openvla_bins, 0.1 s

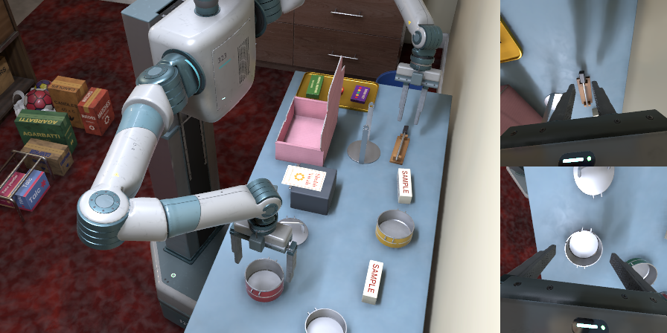R 34 249 1472, 3 69 72, 91 28 -31, 128. L 499 -152 1864, -10 89 44, 93 24 -28, 40. Base. Camera 1325, -4 -69 -72

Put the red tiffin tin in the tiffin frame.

128 133 133 128 128 128 255 128 128 128 128 128 128 79 128 128 128
